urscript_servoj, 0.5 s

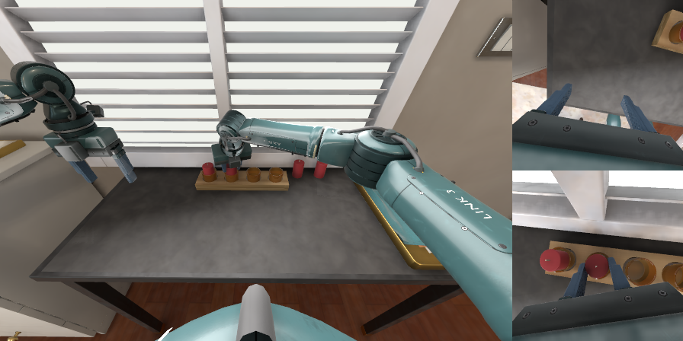R joints 90 0 -91 65 -110 71 -130, 591 86 79, 42 14 -89, 33 -94 0, 38. L joints 107 67 -92 101 -81 101 -146, 436 357 165, 1 -1 -100, -1 -100 1, 90. Torso joints 255. Base. Head 0 38. Camera 115 0 436, 79 0 -62, 0 -100 0
servoj([1.5698, -0.0037, -1.5873, 1.1357, -1.9124, 1.2434, -2.2755]) # right
rq_move(167) # right
servoj([1.8605, 1.1779, -1.6049, 1.7645, -1.4131, 1.7664, -2.5487]) # left
rq_move(45) # left
set_torso([0.255])
set_base([0.000, 0.000, 0.0000])
set_head([-0.0002, 0.6641])

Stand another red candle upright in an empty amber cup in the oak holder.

servoj([1.5754, -0.0090, -1.5886, 1.1310, -1.9094, 1.2519, -2.2779]) # right
rq_move(130) # right
set_head([-0.0030, 0.6655])
